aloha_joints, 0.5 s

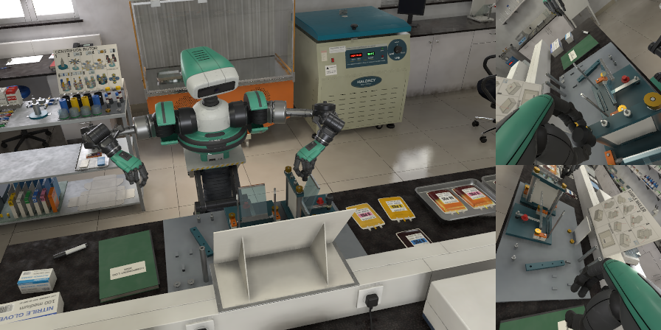R joints 87 84 -53 104 118 -86 -35, 429 -337 314, 0 0 -100, 50 86 0, 27, tips 15 26 124, 24 67 125, 7 67 125, -10 40 66, -21 39 59. L joints 98 70 -71 91 122 -89 -55, 476 300 279, 0 0 -100, -16 99 0, 23, tips 15 -28 124, 24 -66 126, 5 -66 125, -10 -43 56, -22 -41 51. Torso joints 239. Base. Camera 1816 -171 1187, -84 15 -52, 21 98 -4
[1.702, 1.227, -1.237, 1.586, 2.125, -1.546, -0.965, 0.24, 0.015, -0.028, 0.124, 0.024, -0.066, 0.126, 0.005, -0.066, 0.125, -0.010, -0.043, 0.056, -0.022, -0.041, 0.051, 1.517, 1.467, -0.927, 1.807, 2.056, -1.503, -0.609, 0.28, 0.015, 0.026, 0.124, 0.024, 0.067, 0.125, 0.007, 0.067, 0.125, -0.010, 0.040, 0.066, -0.021, 0.039, 0.059, 0.239, 0.000, 0.000, 0.000]

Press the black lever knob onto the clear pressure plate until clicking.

[1.635, 1.293, -1.214, 2.016, 2.190, -1.429, -0.878, 0.08, 0.018, -0.056, 0.113, 0.021, -0.050, 0.120, 0.005, -0.054, 0.120, -0.010, -0.042, 0.056, -0.021, -0.041, 0.051, 1.514, 1.468, -0.929, 1.807, 2.056, -1.500, -0.611, 0.27, 0.015, 0.025, 0.124, 0.024, 0.067, 0.125, 0.006, 0.067, 0.125, -0.010, 0.040, 0.066, -0.021, 0.039, 0.059, 0.240, 0.000, 0.000, 0.000]
